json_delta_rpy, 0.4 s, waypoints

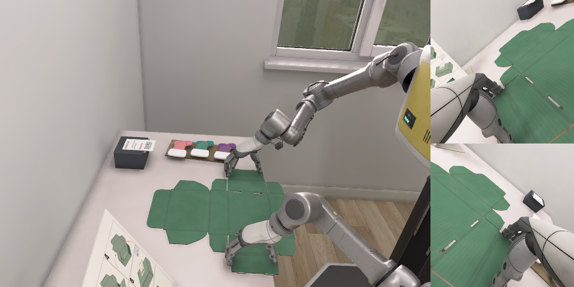R 577 -193 820, -6 -1 -100, 100 6 -6, 104, tips 9 -10 133, 25 113 135, 6 113 136, -11 113 131. L 578 202 820, -6 0 -100, -100 7 6, 104, tips 9 10 133, 25 -111 135, 7 -113 135, -11 -113 131. Base. Camera 721 858 1598, -2 -85 -53, -100 -1 6

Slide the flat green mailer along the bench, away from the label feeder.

{"right": {"position": {"x": -13.0, "y": -0.7, "z": -0.1}, "rotation": {"roll": 0.0, "pitch": 0.6, "yaw": 0.5}, "thumb": {"thumb_x": 0.0, "thumb_y": 0.2, "thumb_z": 0.1}, "index": {"index_x": 0.0, "index_y": -2.0, "index_z": 1.0}, "middle": {"middle_x": 0.8, "middle_y": -1.6, "middle_z": 0.0}, "ring": {"ring_x": 0.0, "ring_y": -0.1, "ring_z": 0.0}}, "left": {"position": {"x": -15.5, "y": 0.4, "z": 0.3}, "rotation": {"roll": 0.0, "pitch": 0.6, "yaw": 0.2}, "thumb": {"thumb_x": 0.0, "thumb_y": -0.1, "thumb_z": 0.0}, "index": {"index_x": 0.0, "index_y": -0.2, "index_z": -0.7}, "middle": {"middle_x": -1.0, "middle_y": 2.0, "middle_z": 0.0}}}
